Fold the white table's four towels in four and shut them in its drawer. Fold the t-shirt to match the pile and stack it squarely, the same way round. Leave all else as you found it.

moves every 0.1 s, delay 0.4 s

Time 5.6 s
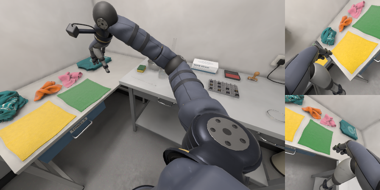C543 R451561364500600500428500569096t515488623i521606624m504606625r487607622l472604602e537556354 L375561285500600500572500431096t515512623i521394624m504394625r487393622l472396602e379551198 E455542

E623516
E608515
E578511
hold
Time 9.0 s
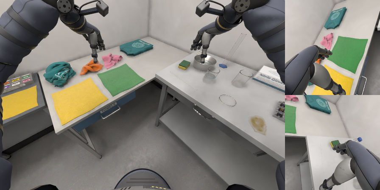C549 R563558362500600500498500600096t515488623i521606624m504606625r487607622l472604602e617553292 L453558360500600500502500400096t515512623i521394624m504394625r487393622l472396602e394548293 E500548

B566500500
B564500500
B560500500
B555500500
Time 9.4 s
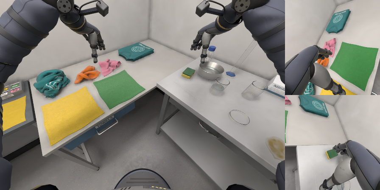C549 R563558361500600500498500600096t515488623i521606624m504606625r487607622l472604602e617553290 L453558360500600500502500400096t515512623i521394624m504394625r487393622l472396602e394548292 E500548

B549500500
B541500501
B533500501
B524500500
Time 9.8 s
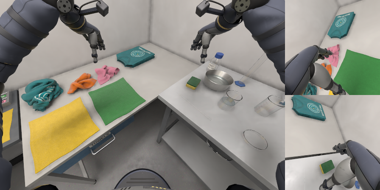C549 R563559361500600500498500600096t515488623i521606624m504606625r487607622l472604602e617553291 L453559360500600500502500400096t515512623i521394624m504394625r487393622l472396602e394548292 E500548

B515500500
hold
B500500507
B499500519
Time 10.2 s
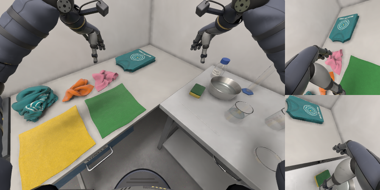C549 R563559361500600500498500600096t515488623i521606624m504606625r487607622l472604602e617553292 L453559360500600500502500400096t515512623i521394624m504394625r487393622l472396602e394548293 E500548

R498499499 B500500532
L497501501 B500500543
B500500553
R498499500 B500500562
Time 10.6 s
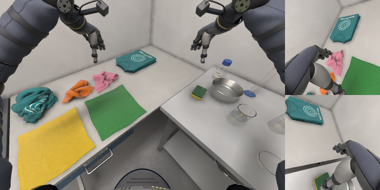C549 R563558361500600500498500600096t515488623i521606624m504606625r487607622l472604602e617553294 L453558360500600500502500400096t515512623i521394624m504394625r487393622l472396602e394548296 E500548

L499499498 B500500568
R499499499 B500500573
B500500575
L499500500 B500500575
